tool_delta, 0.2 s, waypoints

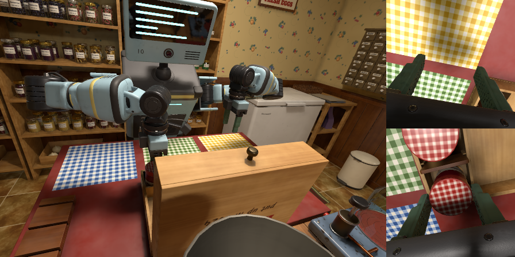R -76 369 456, 1 100 0, 33 0 -94, 57. L 193 325 706, -1 100 0, 34 0 -94, 70. Base. Camera 468, 5 45 89, 99 -11 0

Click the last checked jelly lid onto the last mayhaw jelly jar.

R500500502500500499490 L500501500500500501500 B500500500
